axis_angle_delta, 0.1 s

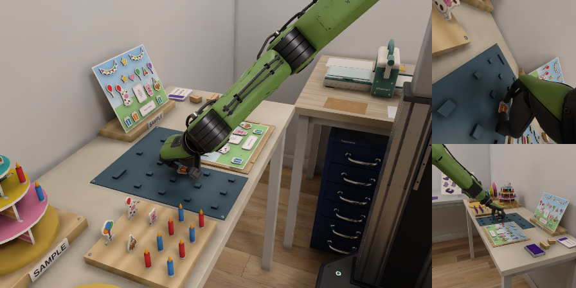R 264 -606 6, -47 -3 -88, -3 -100 5, 11, tips 17 28 107, 18 64 108, 7 43 67, -10 40 59. Base. Camera 917 -229 522, -79 -35 -51, -40 92 -1

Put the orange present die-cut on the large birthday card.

position: 0.0 0.0 1.1; rotation: 0.93 0.37 0.04 0.1; gripper: 0.0; thumb: 0.0 0.2 -0.1; index: 0.1 -0.4 -0.1; middle: 0.0 0.0 -0.2; ring: 0.0 0.1 -0.1
base: 0.0 0.0 0.0
